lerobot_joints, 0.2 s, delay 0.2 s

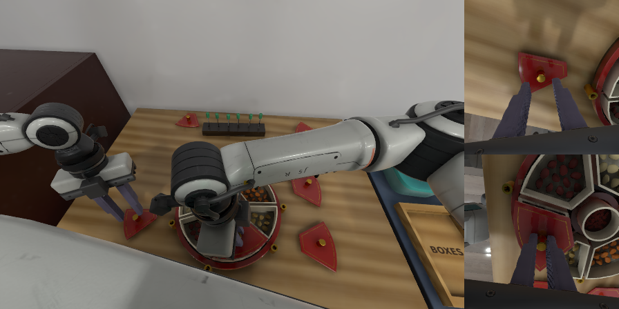R joints 85 -5 -94 111 -92 99 19, 247 33 845, 2 -20 -98, 99 13 0, 14. L joints 94 91 -108 138 91 -82 -98, 238 316 827, -16 -11 -98, 58 -81 0, 34. Torso joints 312. Base. Head 14 52. Camera 143 19 1275, 60 15 -78, 25 -97 0
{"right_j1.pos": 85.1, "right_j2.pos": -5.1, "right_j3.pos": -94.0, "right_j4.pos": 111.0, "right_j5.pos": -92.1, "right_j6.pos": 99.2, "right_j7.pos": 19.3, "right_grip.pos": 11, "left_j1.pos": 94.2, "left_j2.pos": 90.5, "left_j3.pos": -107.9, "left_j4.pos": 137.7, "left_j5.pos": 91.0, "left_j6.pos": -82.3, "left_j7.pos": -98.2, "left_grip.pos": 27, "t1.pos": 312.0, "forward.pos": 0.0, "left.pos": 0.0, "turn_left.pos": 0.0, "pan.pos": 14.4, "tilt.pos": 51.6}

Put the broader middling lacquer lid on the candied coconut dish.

{"right_j1.pos": 84.2, "right_j2.pos": -5.1, "right_j3.pos": -95.5, "right_j4.pos": 110.5, "right_j5.pos": -93.4, "right_j6.pos": 98.3, "right_j7.pos": 19.0, "right_grip.pos": 6, "left_j1.pos": 91.2, "left_j2.pos": 89.5, "left_j3.pos": -109.8, "left_j4.pos": 136.5, "left_j5.pos": 87.6, "left_j6.pos": -78.7, "left_j7.pos": -98.2, "left_grip.pos": 27, "t1.pos": 312.1, "forward.pos": 0.0, "left.pos": 0.0, "turn_left.pos": 0.0, "pan.pos": 14.4, "tilt.pos": 51.5}
